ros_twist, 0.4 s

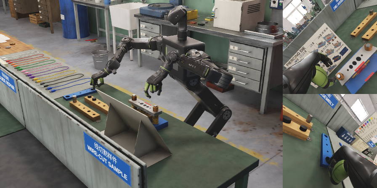R 563 -280 18, 28 -4 -96, 95 -14 28, 0, tips 21 44 80, 17 53 126, 6 44 74, -10 40 66, -23 38 60. L 441 390 210, 0 0 -100, -100 0 0, 42, tips 15 -18 125, 24 -75 126, 6 -76 125, -10 -40 66, -21 -39 60. Base. Camera 1195 1846 939, -39 -83 -41, -90 43 -3

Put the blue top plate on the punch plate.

right_twist: {linear: {x: -0.127, y: 0.063, z: -0.001}, angular: {x: 0.00, y: 0.00, z: 0.00}}
right_gripper: {position: 0.000}
right_thumb: {thumb_x: 0.000, thumb_y: 0.000, thumb_z: 0.000}
right_index: {index_x: 0.000, index_y: -0.007, index_z: -0.002}
right_middle: {middle_x: 0.000, middle_y: 0.000, middle_z: 0.000}
right_ring: {ring_x: 0.000, ring_y: 0.000, ring_z: 0.000}
right_little: {little_x: 0.000, little_y: 0.000, little_z: 0.000}
left_twist: {linear: {x: 0.000, y: -0.001, z: 0.000}, angular: {x: 0.00, y: 0.00, z: 0.00}}
left_gripper: {position: 0.043}
left_thumb: {thumb_x: 0.000, thumb_y: 0.000, thumb_z: 0.000}
left_index: {index_x: 0.000, index_y: 0.000, index_z: 0.000}
left_middle: {middle_x: 0.000, middle_y: 0.000, middle_z: 0.000}
left_ring: {ring_x: 0.000, ring_y: 0.000, ring_z: 0.000}
left_little: {little_x: 0.000, little_y: 0.000, little_z: 0.000}
cmd_vel: {linear: {x: 0.000, y: 0.000}, angular: {z: 0.000}}
